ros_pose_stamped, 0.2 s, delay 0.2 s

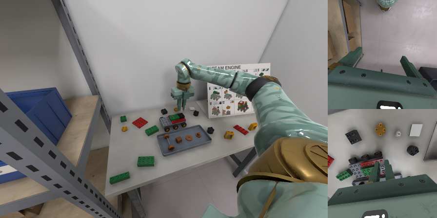R 510 -462 78, -1 0 -100, -38 -92 1, 14. L 225 463 152, 0 -1 -100, -86 50 0, 110. Base. Head -42 36. Camera 205 -59 430, 60 -54 -59, -67 -74 0
right_pose: {position: {x: 0.5102, y: -0.4625, z: 0.0783}, orientation: {x: 0.981, y: -0.195, z: -0.005, w: 0.003}}
right_gripper: {position: 0.0143}
left_pose: {position: {x: 0.2252, y: 0.4632, z: 0.1520}, orientation: {x: 0.498, y: -0.867, z: 0.002, w: 0.004}}
left_gripper: {position: 0.1100}
base: {forward: 0.0000, left: 0.0000, turn_left: 0.000}
head: {pan: -0.733, tilt: 0.627}

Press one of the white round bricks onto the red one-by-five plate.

right_pose: {position: {x: 0.5109, y: -0.4594, z: 0.0723}, orientation: {x: 0.981, y: -0.194, z: -0.003, w: 0.003}}
right_gripper: {position: 0.0000}
left_pose: {position: {x: 0.2250, y: 0.4632, z: 0.1521}, orientation: {x: 0.498, y: -0.867, z: 0.002, w: 0.004}}
head: {pan: -0.733, tilt: 0.626}
